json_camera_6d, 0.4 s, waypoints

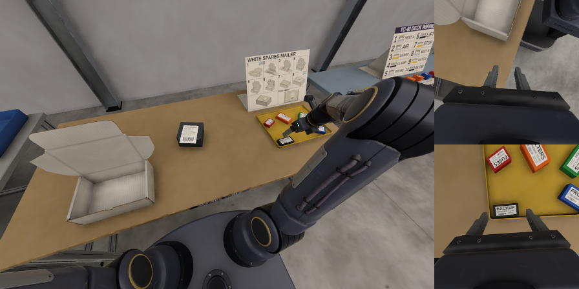R 364 -61 688, -12 29 95, 95 -26 20, 85. L -577 219 337, 29 43 85, 53 67 -52, 36. Base. Head -18 52. Camera 598, 0 -62 -79
{"right": {"position": [0.364, -0.061, 0.688], "rotation": [-0.303, -0.921, 0.247, 0.946, -0.258, 0.198], "gripper": 0.085}, "left": {"position": [-0.577, 0.219, 0.337], "rotation": [0.797, -0.603, 0.037, 0.531, 0.669, -0.520], "gripper": 0.036}, "base": [0.000, 0.000, 0.000], "head": [-0.315, 0.907]}

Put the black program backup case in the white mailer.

{"right": {"position": [0.361, -0.023, 0.749], "rotation": [-0.306, -0.920, 0.246, 0.944, -0.261, 0.201], "gripper": 0.085}, "left": {"position": [-0.577, 0.219, 0.338], "rotation": [0.797, -0.602, 0.039, 0.531, 0.669, -0.520], "gripper": 0.036}, "base": [0.000, 0.000, 0.000], "head": [-0.314, 0.907]}
